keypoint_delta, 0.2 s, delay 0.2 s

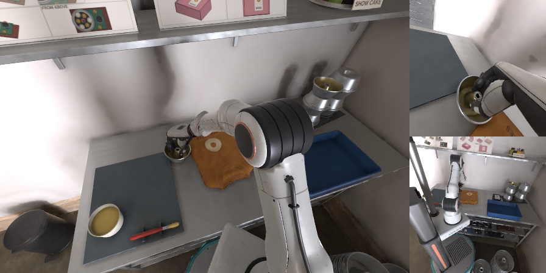R -145 732 516, -10 99 -6, -82 -5 56, 25, tips 21 43 176, 34 88 178, 9 91 177, -14 57 92, -30 56 83. Base. Head 26 50. Camera 1645, 0 77 64, 100 0 0

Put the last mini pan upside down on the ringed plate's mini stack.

R500493500486500508512502491t502521495i498491498m500491497r500500494l501501495 B500500500
